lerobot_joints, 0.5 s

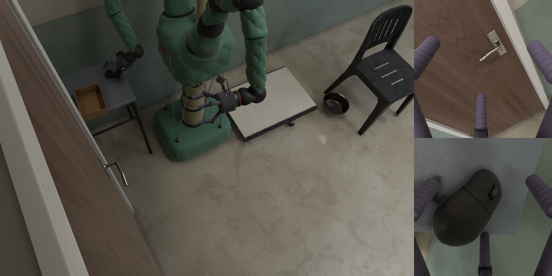R joints 11 48 63 81 29 -65 75, 440 -196 762, 60 -33 -73, 65 -34 68, 102. L joints 86 0 21 114 80 89 20, 294 523 1235, 97 -21 -7, -22 -97 -8, 102. Torso joints 351. Camera 634 1074 2230, -28 -38 -88, -86 50 6
{"right_j1.pos": 10.9, "right_j2.pos": 47.8, "right_j3.pos": 63.1, "right_j4.pos": 80.7, "right_j5.pos": 28.6, "right_j6.pos": -65.0, "right_j7.pos": 74.9, "right_grip.pos": 100, "left_j1.pos": 86.3, "left_j2.pos": 0.0, "left_j3.pos": 21.2, "left_j4.pos": 114.4, "left_j5.pos": 79.7, "left_j6.pos": 88.9, "left_j7.pos": 19.6, "left_grip.pos": 100, "t1.pos": 351.3}

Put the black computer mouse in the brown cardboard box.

{"right_j1.pos": 10.8, "right_j2.pos": 48.0, "right_j3.pos": 63.0, "right_j4.pos": 80.5, "right_j5.pos": 28.8, "right_j6.pos": -64.9, "right_j7.pos": 74.7, "right_grip.pos": 59, "left_j1.pos": 86.2, "left_j2.pos": 0.0, "left_j3.pos": 21.2, "left_j4.pos": 114.4, "left_j5.pos": 79.7, "left_j6.pos": 88.9, "left_j7.pos": 19.6, "left_grip.pos": 100, "t1.pos": 351.3}
